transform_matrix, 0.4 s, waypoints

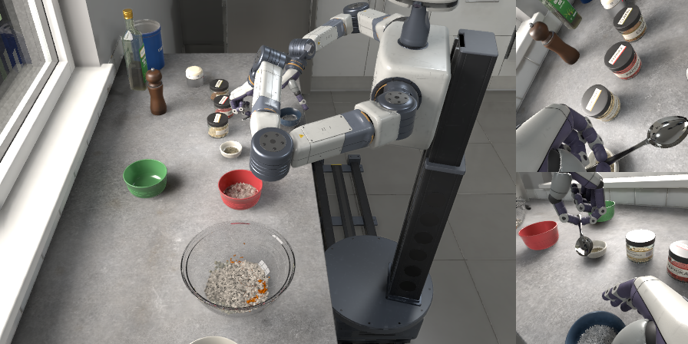R 387 -53 48, -40 56 -73, 81 58 0, 96, tips 15 -12 123, 21 106 124, 4 106 125, -13 107 122, -28 104 102. L 475 114 113, -14 13 -98, -92 35 17, 0, tips 17 -36 107, 20 -51 108, 7 -44 68, -10 -41 60, -22 -41 55. Base. Camera 132 1324 985, 19 -73 -65, -97 -26 0
right matrix: -0.425 0.812 -0.399 0.387 0.592 0.583 0.557 -0.053 0.685 0.001 -0.729 0.048; gripper: 0.096; thumb: 0.015 -0.012 0.123; index: 0.021 0.106 0.124; middle: 0.004 0.106 0.125; ring: -0.013 0.107 0.122; little: -0.028 0.104 0.102
left matrix: -0.362 -0.922 -0.135 0.475 -0.930 0.346 0.128 0.114 -0.071 0.172 -0.982 0.113; gripper: 0.000; thumb: 0.017 -0.036 0.107; index: 0.020 -0.051 0.108; middle: 0.007 -0.044 0.068; ring: -0.010 -0.041 0.060; little: -0.022 -0.041 0.055
base: 0.000 0.000 0.000

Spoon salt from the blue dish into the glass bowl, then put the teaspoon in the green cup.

right matrix: -0.426 0.813 -0.397 0.385 0.593 0.582 0.556 -0.051 0.683 0.001 -0.730 0.034
left matrix: -0.362 -0.922 -0.136 0.475 -0.930 0.346 0.128 0.114 -0.071 0.172 -0.982 0.113; thumb: 0.018 -0.040 0.104; index: 0.020 -0.048 0.107; middle: 0.007 -0.043 0.068; little: -0.021 -0.041 0.055
